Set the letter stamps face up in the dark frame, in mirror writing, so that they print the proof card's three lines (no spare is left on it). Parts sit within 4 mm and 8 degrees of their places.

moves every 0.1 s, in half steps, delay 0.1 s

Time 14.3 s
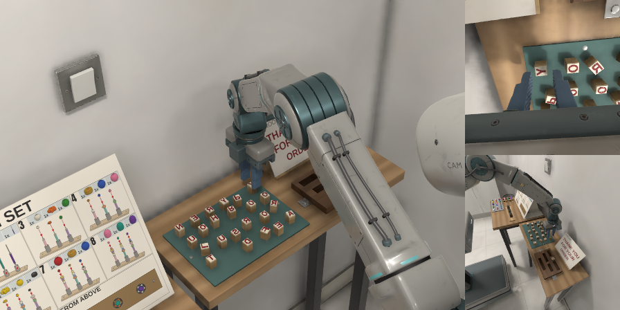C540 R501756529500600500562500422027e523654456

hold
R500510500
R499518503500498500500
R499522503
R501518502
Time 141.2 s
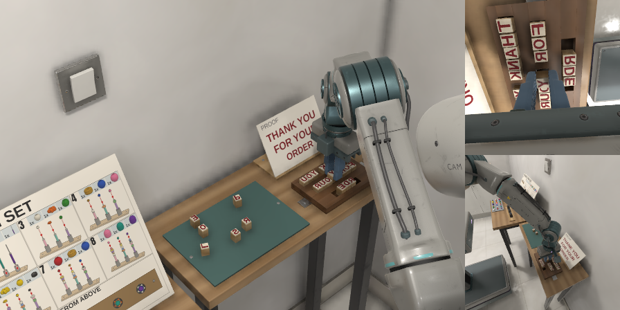C540 R548758534500600500563500422016e545651462

R500512500
R500512500
R500508500
R502504499
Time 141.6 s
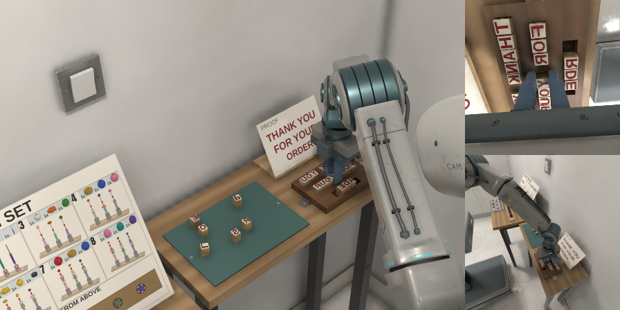C540 R548760534500600500563500422016e545652462

hold
hold
R500500500500500500510
R500500500500500500508
hold
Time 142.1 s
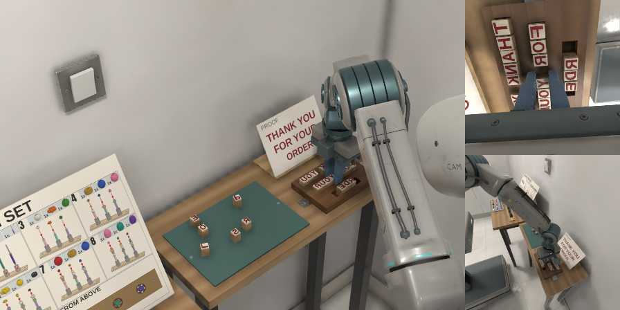C540 R548760534500600500563500422024e546652462

hold
hold
hold
R497480499
R492464497
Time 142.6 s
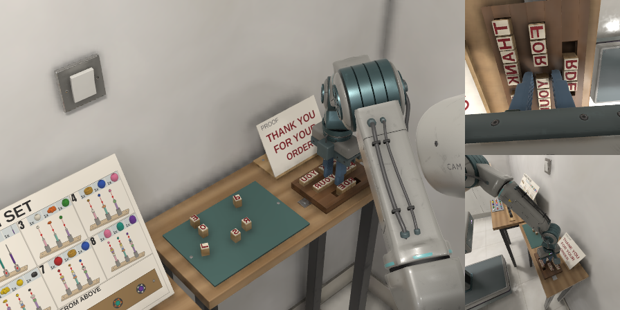C540 R548760534500600500563500422024e546652462

R476458488
R457468478
R437478468499502498500
R422486459
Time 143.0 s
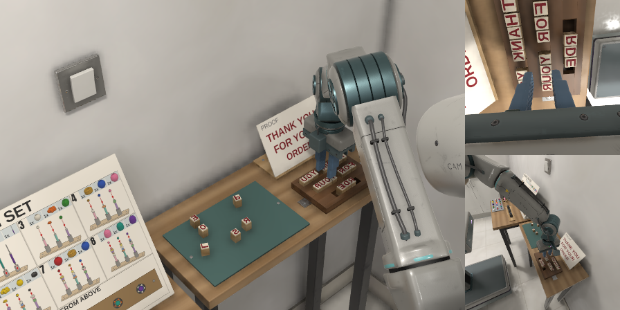C540 R541753531500600500563500422024e543647459

R412492454
R407498452
R407500452
R407500452
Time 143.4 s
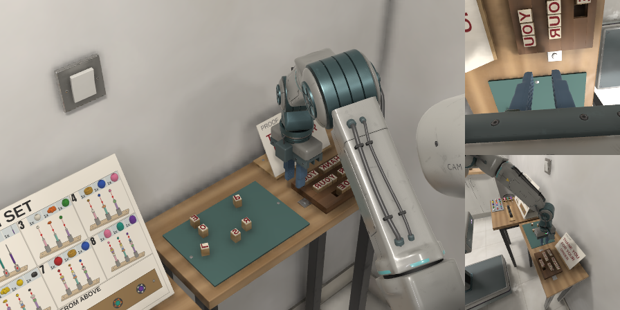C540 R522751522500600500562500422024e533642452

R409500451
R407500452500502500500e462492472
R407500452e462494472
R409500451
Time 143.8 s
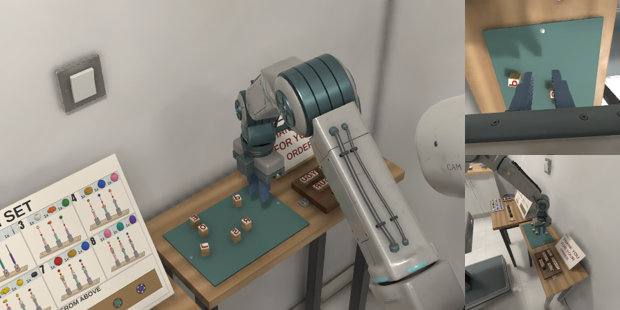C540 R502751512501600500561500421024e523640446

R409500451
R414502453
R426510462
R441520469501502502500
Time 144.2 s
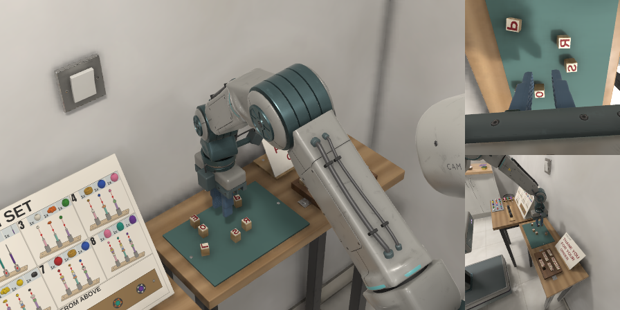C540 R484752502501600500561500421024e514640440

R460522479
R478516487
R490508495
hold
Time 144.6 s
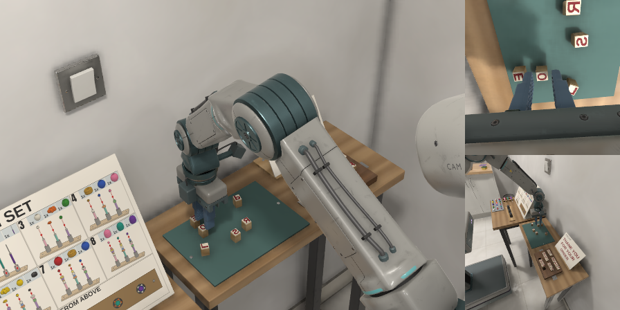C540 R476756498500600500561500420024e508642438

hold
hold
R501510502
R501520502
R500522500
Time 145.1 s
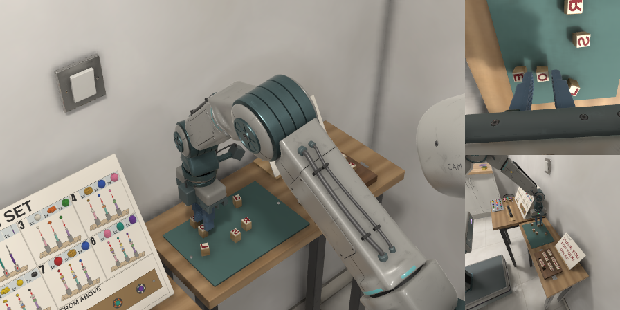C540 R476757498500600500561500421024e508643438

R500516500
R500512500
hold
R500502500
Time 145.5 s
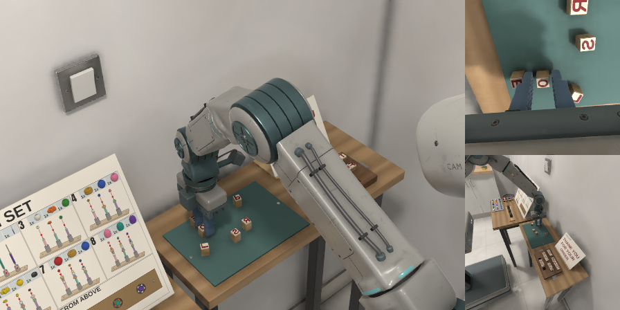C540 R476760498500600500561500421024e507645439

R500500500500500500476
hold
hold
hold
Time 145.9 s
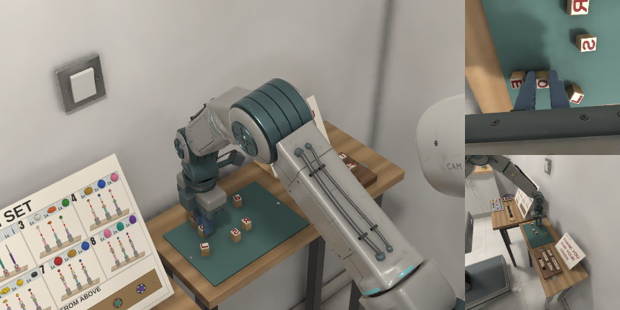C540 R476761498500600500561500421016e507646439

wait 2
R500478500
R503456501
R515450505
R533462513
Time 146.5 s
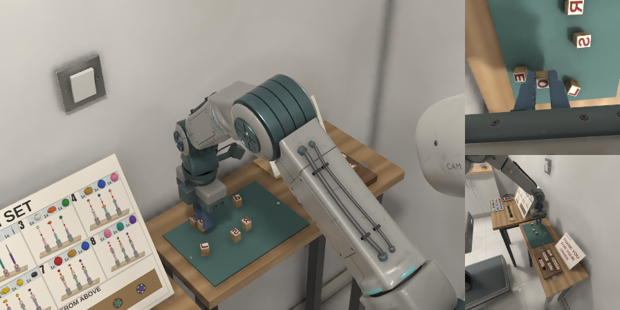C540 R476755499500600500561500421016e508643438

R561476526497500499500
R584486536
R600494543
R605498546500498500500
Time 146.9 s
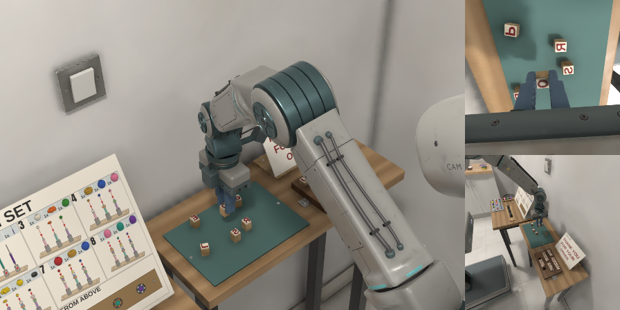C540 R490750504500600499561499421016e515639440

R608500547
R608500547
R607500545
R607500545
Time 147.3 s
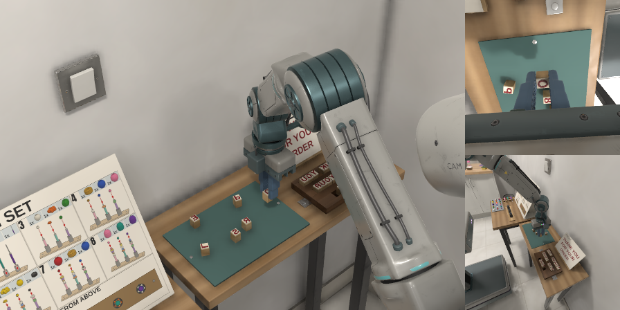C540 R513750514500600499561499421016e526638446

R608500547
R606500548500498500500
R605500546
R606502543
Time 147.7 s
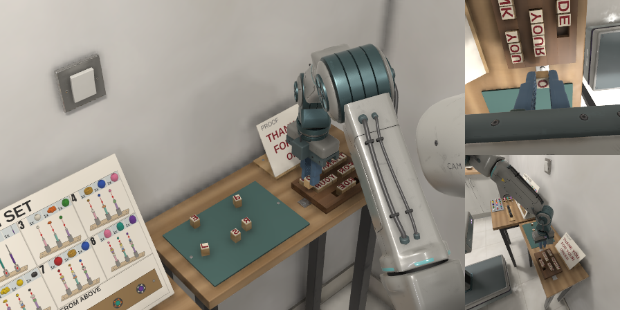C540 R536750523500600499562499422016e538640452

R602502543502500499500
R593504542
R571512531
R548522520500498500500
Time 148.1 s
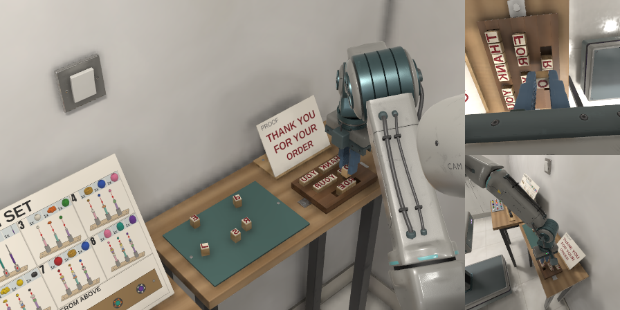C540 R557751532500600500562500422016e549644458

R522526509
R508524503
R500514500
R498504501
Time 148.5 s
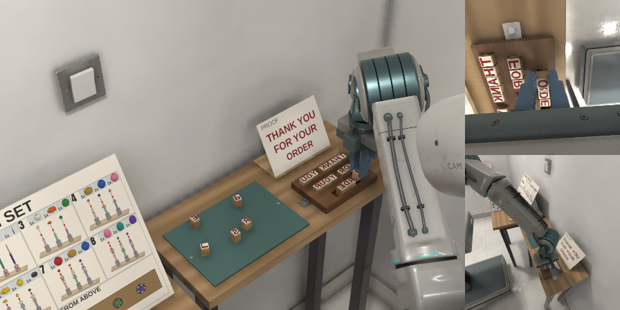C540 R561756534500600499563499422016e553649461

hold
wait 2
R499504498
R497508499
R497510499
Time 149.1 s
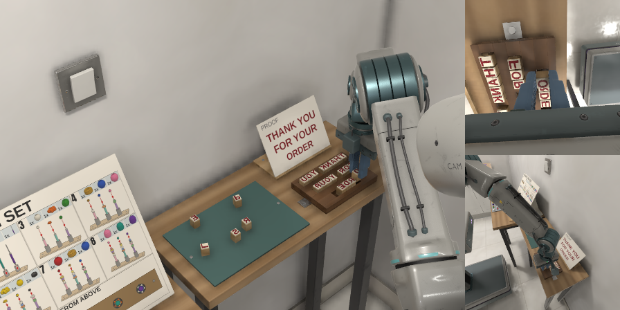C540 R561756534500600500563500422016e552649462

R500510500
R500512500
R500512500
R500512500
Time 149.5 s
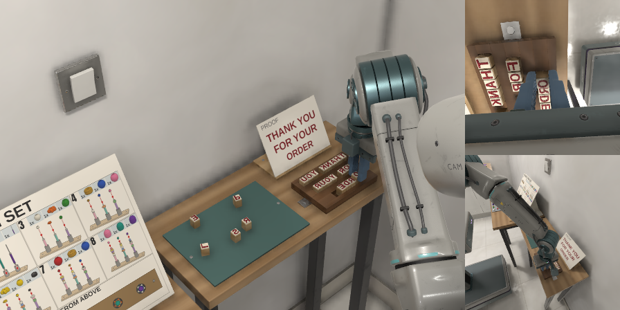C540 R561759534500600500563500422016e552650462

R500510500
hold
hold
R501500502500500500511
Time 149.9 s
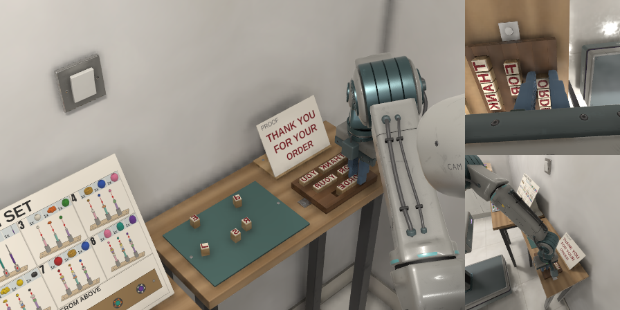C540 R561760534500600500563500422016e552651463

hold
hold
hold
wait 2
R497480499
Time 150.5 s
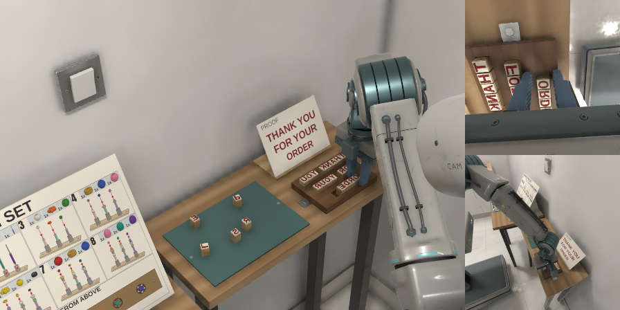C540 R561760534500600500563500422027e552652463

R492462495500502500500
R475458486
R457468476500502500500
R436480466500502500500
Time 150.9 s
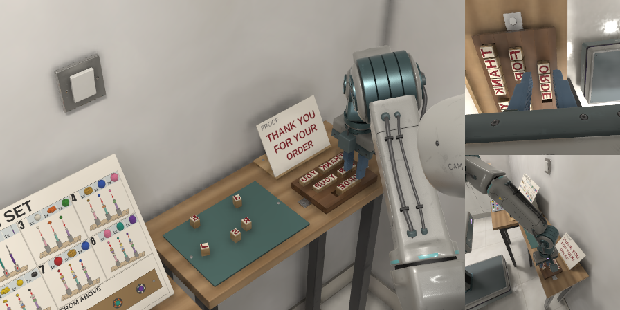C540 R558754532500600500562500422027e551647460

R420488458500502500500
R409494451500502500500
R404498451500504500500
R404500451
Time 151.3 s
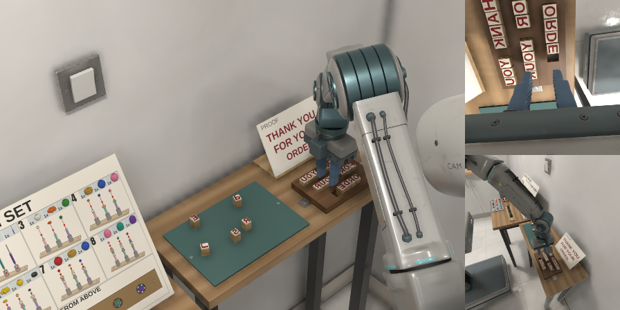C540 R540751523500600500561500421027e542641454

R404500449500502500500
R404498449500502500500
R404498449
R407500452498504501500e460492473
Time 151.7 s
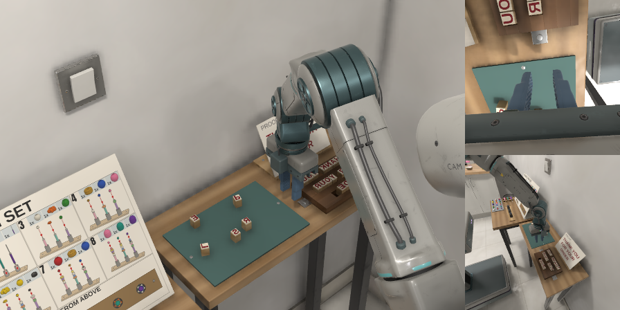C540 R517751511500600500559500419027e528636445

R410502455
R423510461500502500500
R438520466500502500500
R459522477
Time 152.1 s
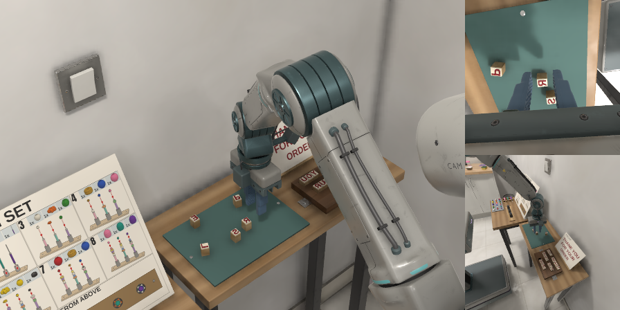C540 R501753504500600500558500418027e521636442

R476518488500502500500
R490510495
hold
hold
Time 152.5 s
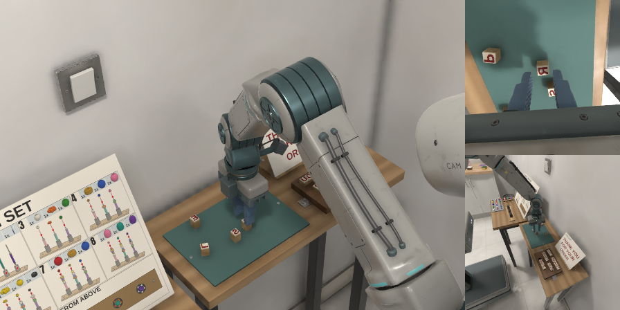C540 R497756501500600500557500418027e517638441

hold
hold
R502510499
R502518499
R502522499
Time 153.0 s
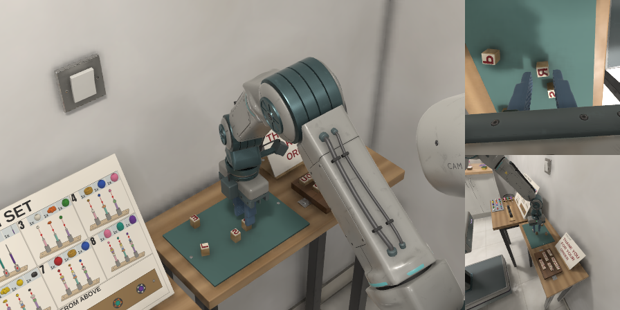C540 R497757501500600500557500418027e517638441

R500518500
R500512500
R500506500
hold
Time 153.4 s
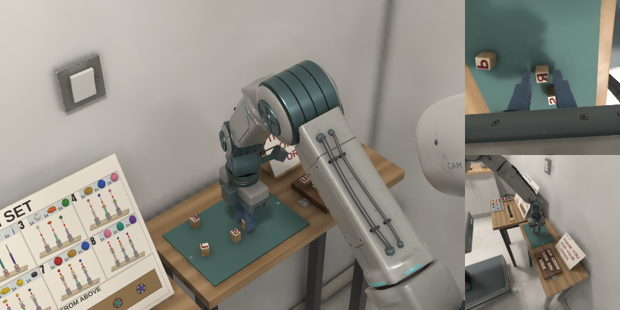C540 R497760501500600500557500418027e517640442

hold
R500500500500500500473
hold
hold
hold
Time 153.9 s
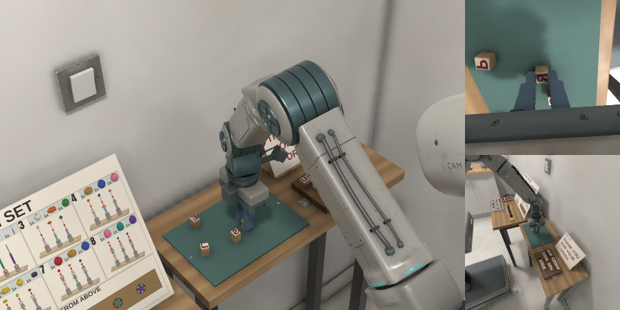C540 R497761501500600500557500418016e517640443

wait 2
R500476500
R503456501
R515452507
R533462513500498500500
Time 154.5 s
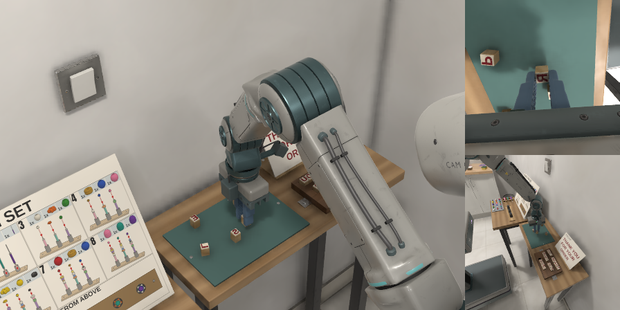C540 R497756501500600500557500418016e518638441

R559476527500496500500
R580486536500496500500
R595494543498496501500
R602498545
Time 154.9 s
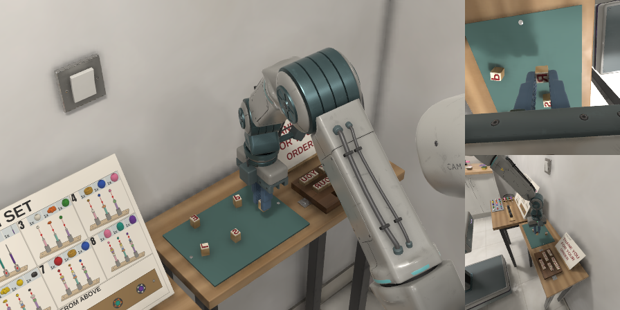C540 R509750506500600500558500419016e524634442

R605500546500496500500
R602502545
R598502544500496500500
R590506541
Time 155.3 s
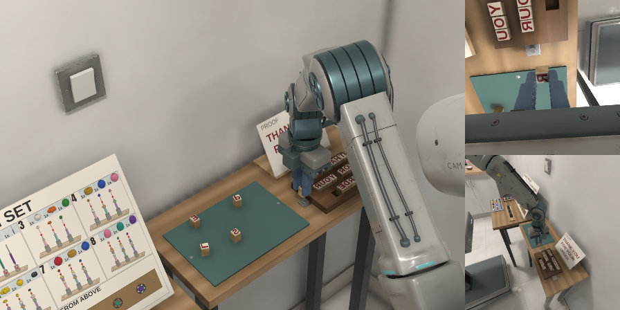C540 R531750515500600500560500420016e536636449

R571514531502496499500
R548522518
R521524511
R506524504
